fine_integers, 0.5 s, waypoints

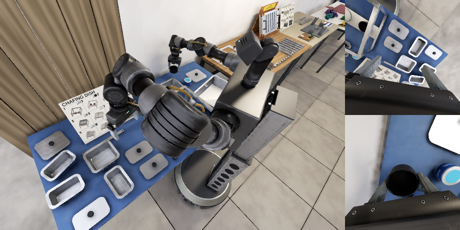R 664 -450 92, 0 0 -100, -98 -19 0, 75. L 401 422 432, 0 0 -100, 0 100 0, 110. Base. Camera 82 664 987, 27 -56 -78, -85 -51 7
66441,-45039,9176,24239,-19962,-8,7539,40122,42199,43169,13,-31415,4,11000,0,0,0

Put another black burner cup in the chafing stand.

60709,-36515,15015,28352,-13522,37,6197,40111,42175,43174,12,-31417,1,11000,4,0,2
